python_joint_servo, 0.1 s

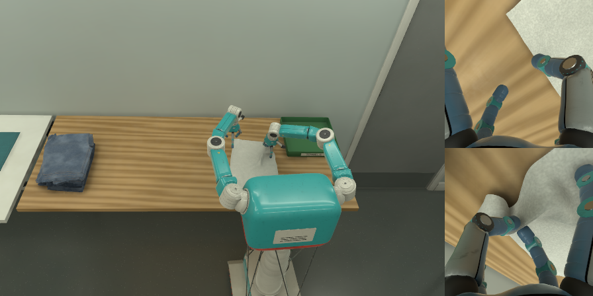R joints 100 24 -93 68 -95 68 158, 599 -42 41, 34 -3 -94, 1 100 -3, 0, tips 0 -7 120, 76 0 121, 0 7 119, -75 0 122. L joints 92 32 -71 46 -93 87 -62, 651 189 91, 13 -1 -99, -8 -100 0, 42, tips 0 28 123, 95 0 110, 0 -28 123, -96 0 108. Torso joints 356. Base. Camera -970 489 1643, 70 -11 -71, -11 -99 4
right.servo_j([1.752, 0.418, -1.630, 1.193, -1.653, 1.188, 2.759])
right.gripper.move(0.000)
right.move_thumb(0.000, -0.007, 0.120)
right.move_index(0.076, 0.000, 0.121)
right.move_middle(0.000, 0.007, 0.119)
right.move_ring(-0.075, 0.000, 0.122)
left.servo_j([1.604, 0.555, -1.236, 0.796, -1.627, 1.515, -1.082])
left.gripper.move(0.042)
left.move_thumb(0.000, 0.028, 0.123)
left.move_index(0.095, 0.000, 0.110)
left.move_middle(0.000, -0.028, 0.123)
left.move_ring(-0.096, 0.000, 0.108)
torso.move(0.356)
base.move(0.000, 0.000, 0.000)

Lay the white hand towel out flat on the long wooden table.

right.servo_j([1.744, 0.427, -1.629, 1.164, -1.652, 1.181, 2.727])
right.move_thumb(0.000, 0.016, 0.100)
right.move_index(0.076, 0.000, 0.122)
right.move_middle(0.000, -0.025, 0.088)
left.move_index(0.096, 0.000, 0.108)
left.move_ring(-0.096, 0.000, 0.109)
